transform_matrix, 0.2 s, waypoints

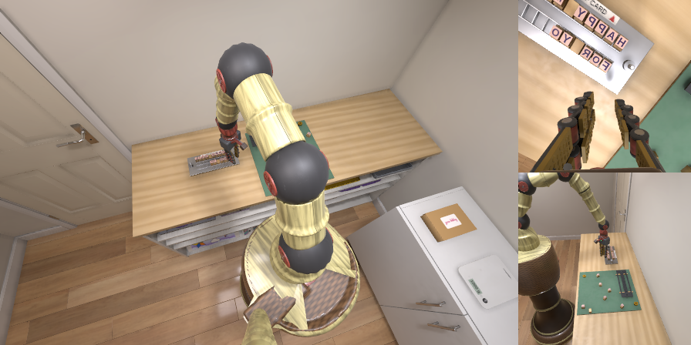R 572 -119 100, 0 -1 -100, 26 -97 1, 28. Base. Camera 31 149 1015, 38 -30 -88, -62 -79 0
matrix: 0.967 0.255 0.005 0.572 0.255 -0.967 -0.014 -0.119 0.001 0.015 -1.000 0.100; gripper: 0.028
base: 0.000 0.000 0.000

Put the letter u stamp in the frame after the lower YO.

matrix: 0.876 -0.482 -0.005 0.508 -0.482 -0.876 -0.010 -0.188 0.000 0.011 -1.000 0.100
